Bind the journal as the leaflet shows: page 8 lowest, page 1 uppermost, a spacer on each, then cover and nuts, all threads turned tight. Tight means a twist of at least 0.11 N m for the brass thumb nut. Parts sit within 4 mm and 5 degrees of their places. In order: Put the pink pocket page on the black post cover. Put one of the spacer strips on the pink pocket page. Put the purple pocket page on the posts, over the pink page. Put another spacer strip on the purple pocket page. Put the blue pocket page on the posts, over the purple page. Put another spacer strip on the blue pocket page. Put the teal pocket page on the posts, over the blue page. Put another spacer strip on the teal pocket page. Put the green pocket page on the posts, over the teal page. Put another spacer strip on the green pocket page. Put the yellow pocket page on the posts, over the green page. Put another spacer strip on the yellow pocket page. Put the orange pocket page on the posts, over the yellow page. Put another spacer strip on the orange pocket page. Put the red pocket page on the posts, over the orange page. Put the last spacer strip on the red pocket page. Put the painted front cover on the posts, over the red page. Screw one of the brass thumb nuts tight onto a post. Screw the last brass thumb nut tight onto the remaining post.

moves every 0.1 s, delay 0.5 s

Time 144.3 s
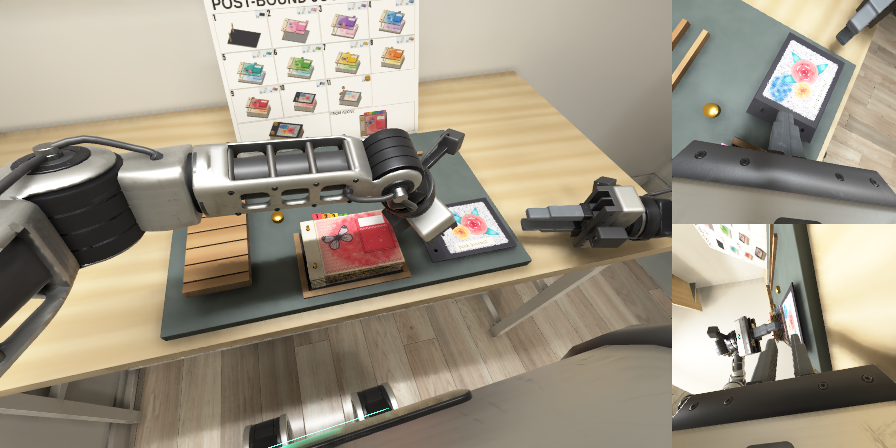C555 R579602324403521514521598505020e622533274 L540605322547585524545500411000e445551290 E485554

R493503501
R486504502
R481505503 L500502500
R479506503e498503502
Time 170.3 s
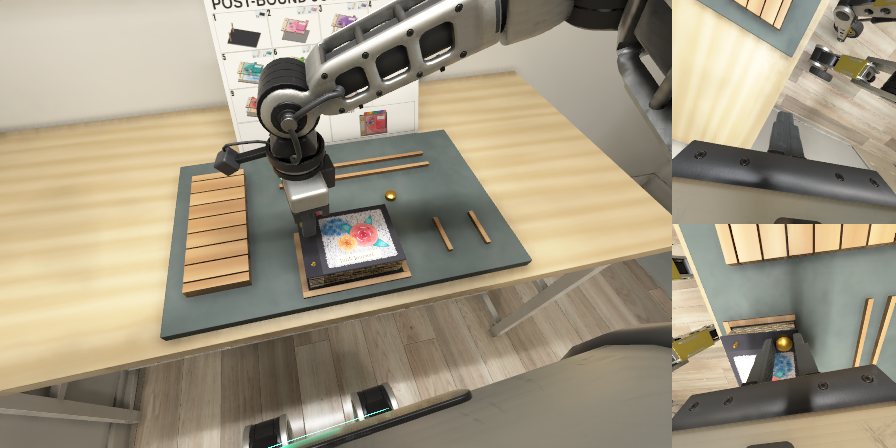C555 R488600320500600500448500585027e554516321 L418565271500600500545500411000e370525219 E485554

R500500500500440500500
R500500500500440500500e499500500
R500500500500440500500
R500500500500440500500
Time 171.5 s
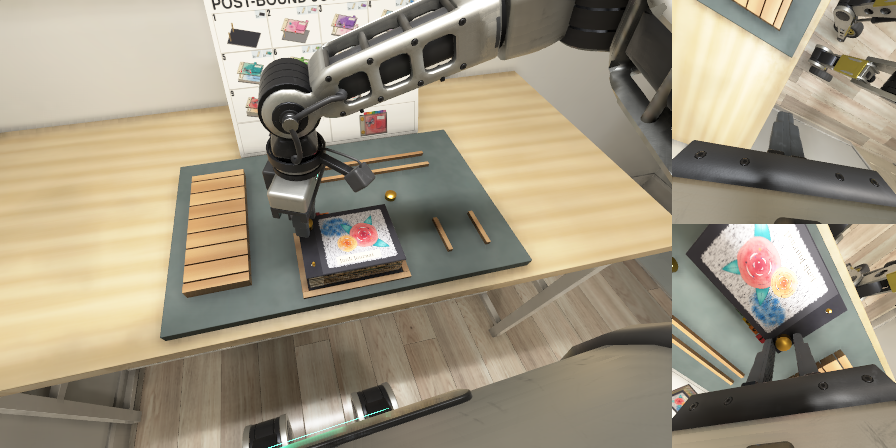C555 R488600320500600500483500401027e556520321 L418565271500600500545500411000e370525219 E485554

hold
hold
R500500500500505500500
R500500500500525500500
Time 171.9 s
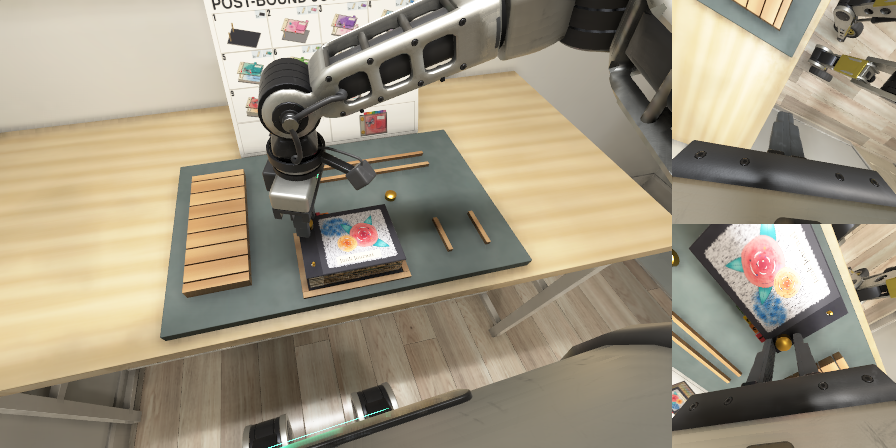C555 R488600320500600500484500401022e556520321 L418565271500600500545500411000e370525219 E485554

R500500500500547500500e498497500
R500500500500557499500
R500500500500559499500
R500500500500560500500e498496499
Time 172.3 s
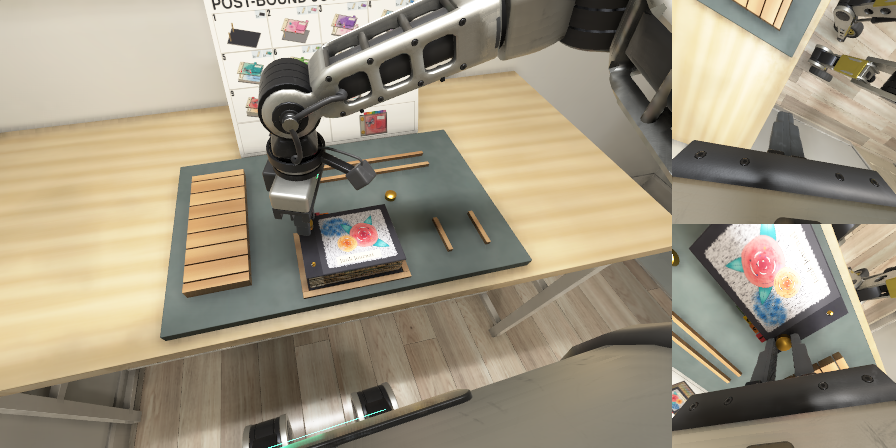C555 R488600320500600500481500402021e556520321 L418565271500600500545500411000e370525219 E485554

R500500500500560500500
R500500500500560500500
R500500500500560500500
R500500500500560500500e497494499
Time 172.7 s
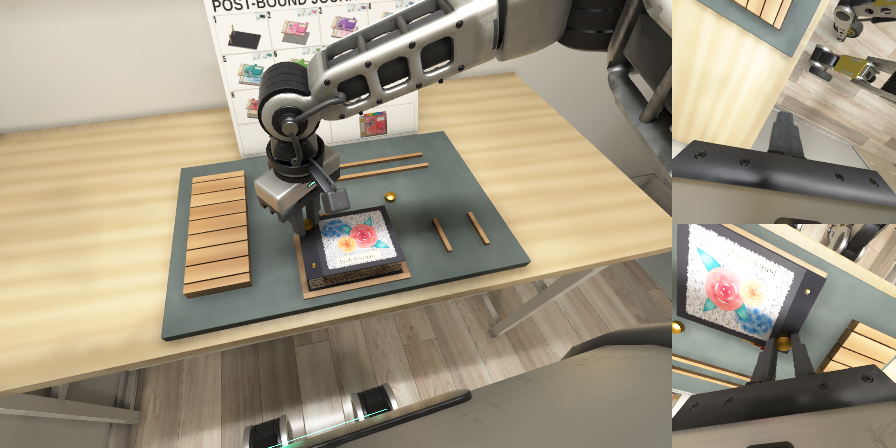C555 R488600320500600500418500442021e555520321 L418566271500600500545500411000e370525219 E485554

R500500500500560500500
R500500500500560500500
R500500500500560500500
R500500500499560500500
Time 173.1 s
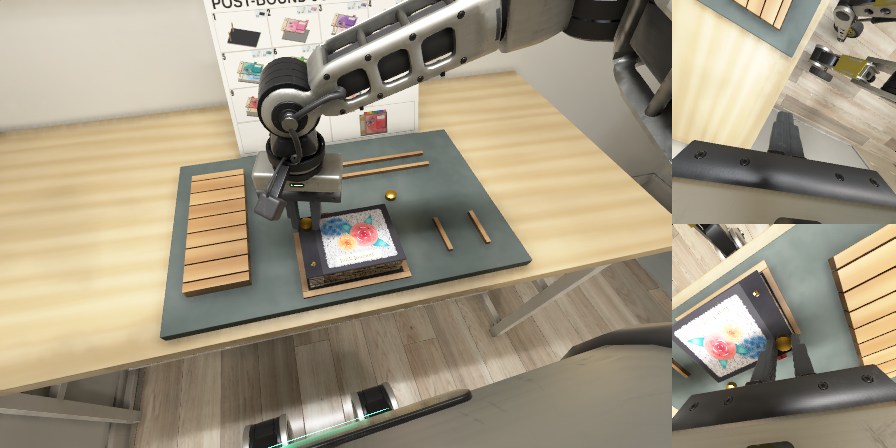C555 R488600320500600500404500527021e555517321 L418565271500600500545500411000e370525219 E485554

R499500500499560500500e496494499
R499500500500560500500
R500500500500560500500
R500500500499560500500
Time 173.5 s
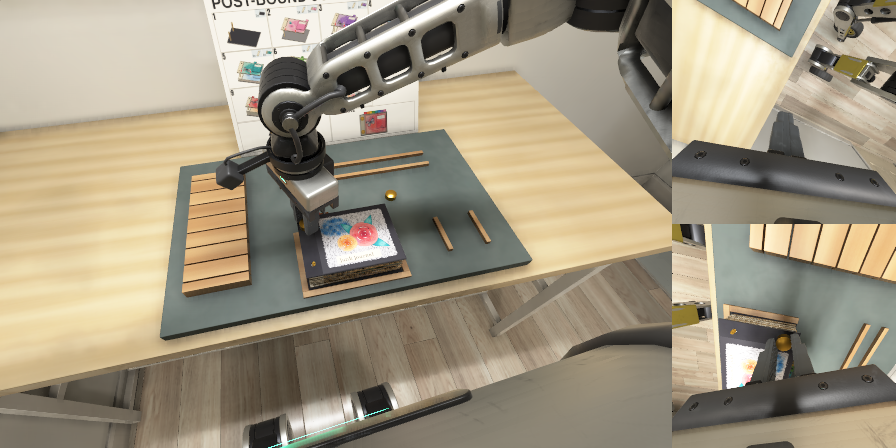C555 R488599320500600500461500592021e554515321 L418565271500600500545500411000e370525219 E485554

R500500500499560500500
R500500500500560500500
R500500500500560500500e495491498
R500500500500560500500
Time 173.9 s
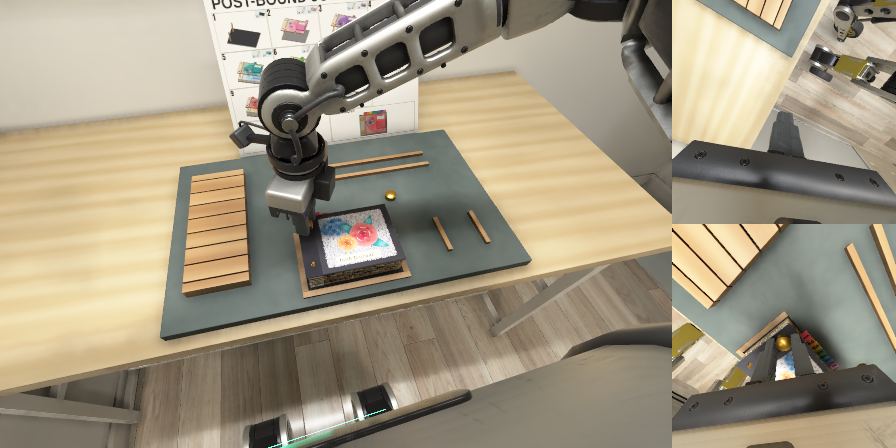C555 R488600320499600500547500588021e553513321 L418565271500600500545500411000e370525219 E485554

R500500500500560500500
R500500500500560500500
R500500500500560500500
R500500500500560500500
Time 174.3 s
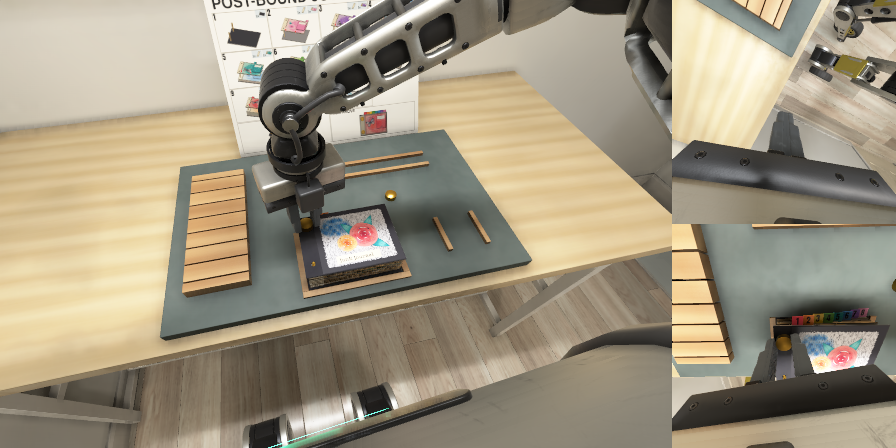C555 R488600320499600500598501520021e552511320 L418565271500600500545500411000e370525219 E485554

R500501500499556500500e494491497
R500500500499535500500
R500500500500513500500
hold
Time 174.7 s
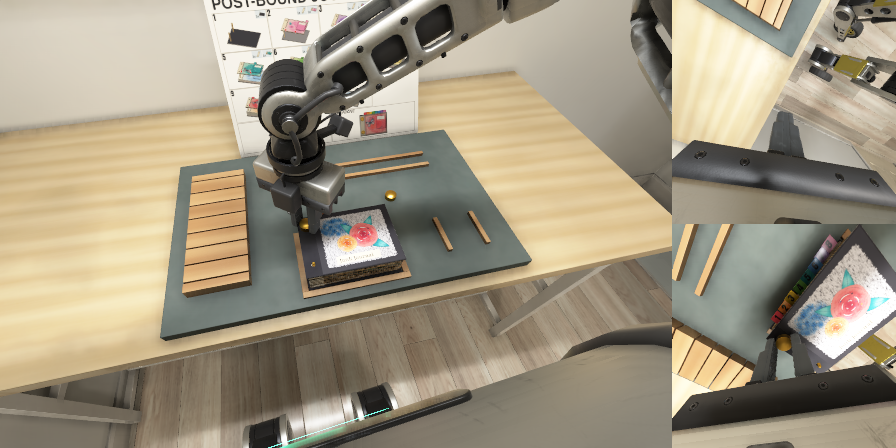C555 R488600320500600500577501436021e550508319 L418565271500600500545500411000e370525219 E485554

hold
R500500500500500500510
R500500500500500500506
R500500500500496500500
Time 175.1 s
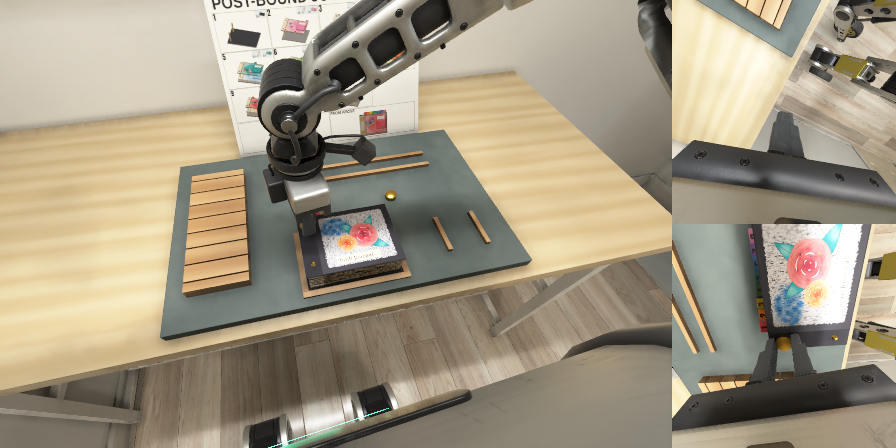C555 R488600320499600500533500406021e549505318 L418565271500600500545500411000e370525219 E485554

R500500500500475500500
R500500500500453500500
R500500501500442500500
R500500501500440500500
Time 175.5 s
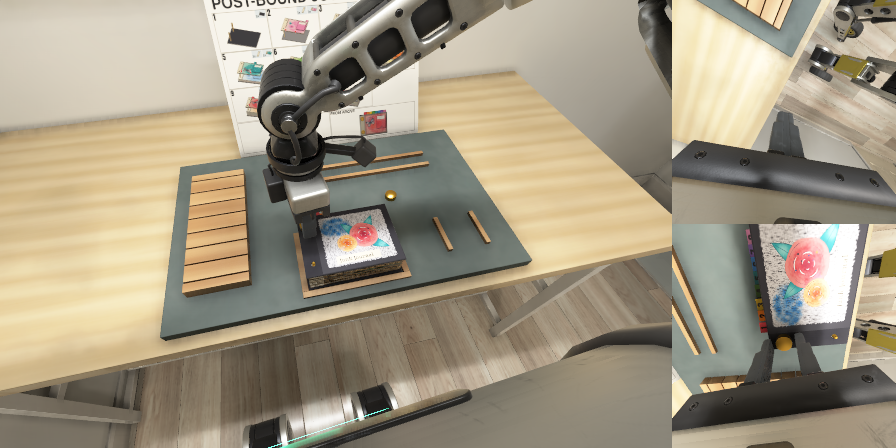C555 R488600320499600500533500406027e549505318 L418565271500600500545500411000e370525219 E485554

R500500500500440500500
R500500500501440500500
R500500500501440500500e502504501
R500500500500440500500
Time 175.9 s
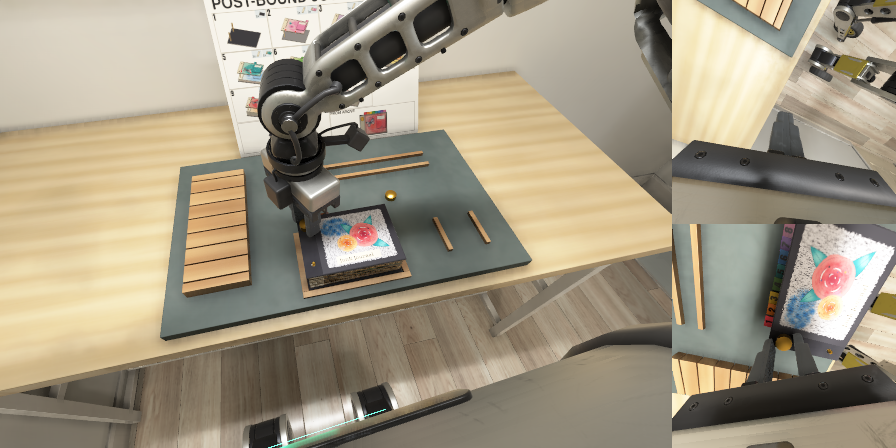C555 R488600320499600500579500439027e550508319 L418565271500600500545500411000e370525219 E485554

R500500500500440500500
R500500500500440500500
R500500500500440500500e503504501
R500500500500440500500
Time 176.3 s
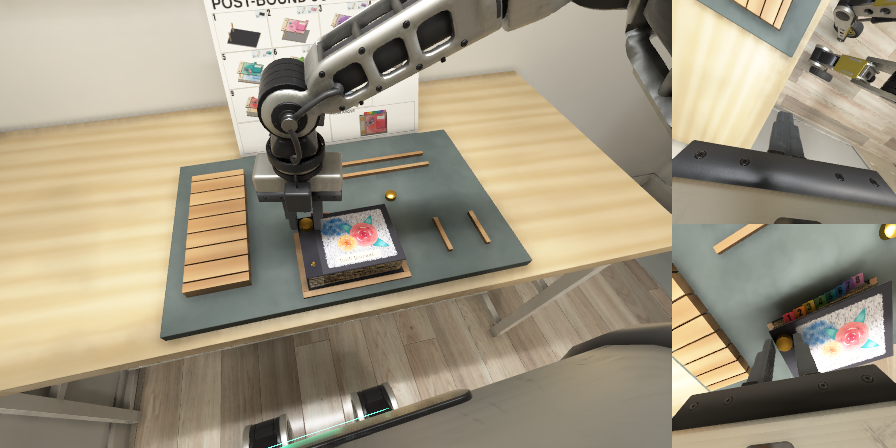C555 R488600320500600500597500523027e552511320 L418565271500600500545500411000e370525219 E485554

R500500500500440500500
R500500500500440500500e500502500
R500500500500440500500
R500500500500440500500
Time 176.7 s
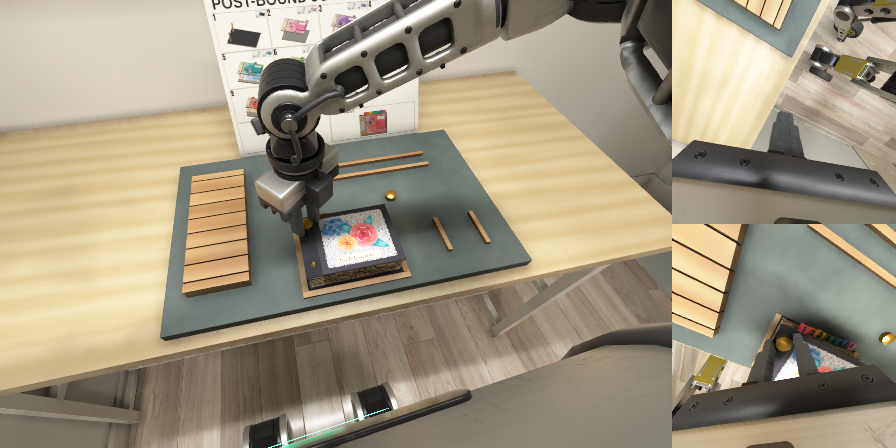C555 R488600320500600500543500590027e553514321 L418565271500600500545500411000e370525219 E485554

R500500500500440500500
R500500500500440500500
R500500500500440500500e499501500
R500500500500440500500
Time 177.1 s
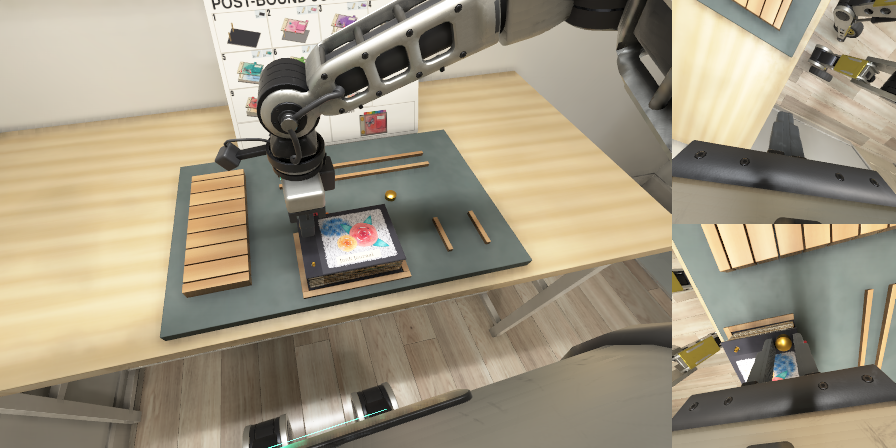C555 R488599320500600500457500590027e553515321 L418565271500600500545500411000e370525219 E485554

R500500500500440500500
R500501500500440500500
R500500500500440500500
R500500500500440499500e499499500
